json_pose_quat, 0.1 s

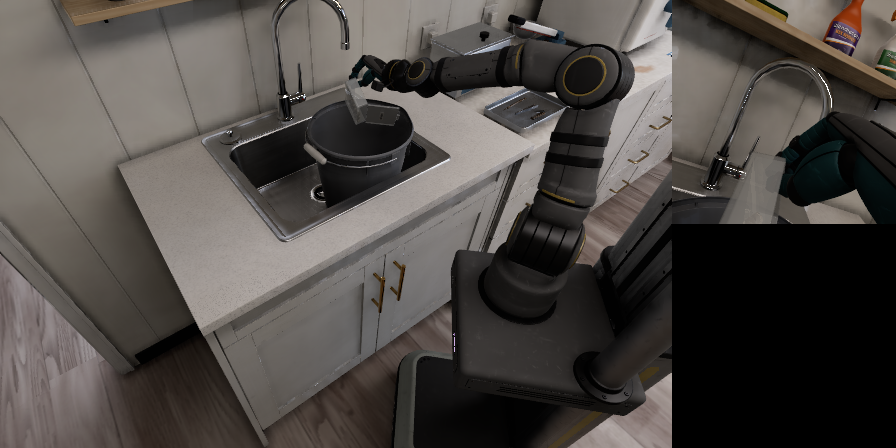R 456 -406 1113, 64 -21 -74, 37 -77 53, 0, tips 11 35 104, 17 43 105, 5 45 105. Camera 320 512 1582, 14 -68 -72, -98 -18 -2
{"arm": {"position": [0.456, -0.406, 1.113], "rotation": [0.205, 0.893, 0.274, 0.294], "gripper": 0.000, "thumb": [0.011, 0.035, 0.104], "index": [0.017, 0.043, 0.105], "middle": [0.005, 0.045, 0.105]}}

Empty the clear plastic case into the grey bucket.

{"arm": {"position": [0.448, -0.413, 1.111], "rotation": [0.173, 0.892, 0.208, 0.363], "thumb": [0.016, 0.066, 0.086], "index": [0.016, 0.021, 0.092], "middle": [0.004, 0.036, 0.100]}}
